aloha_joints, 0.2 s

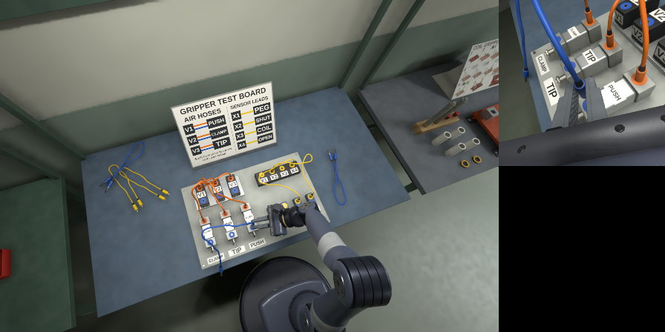R joints 15 26 112 66 65 -133, 433 95 118, 22 80 -56, 97 -26 0, 13. Torso joints 438. Base. Camera 298 201 1086, 35 -16 -92, -34 -94 3
[0.254, 0.455, 1.957, 1.155, 1.135, -2.321, 0.11, 0.438, 0.000, 0.000, 0.000]

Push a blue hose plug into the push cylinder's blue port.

[0.255, 0.456, 1.957, 1.155, 1.137, -2.321, 0.00, 0.438, 0.000, 0.000, 0.000]
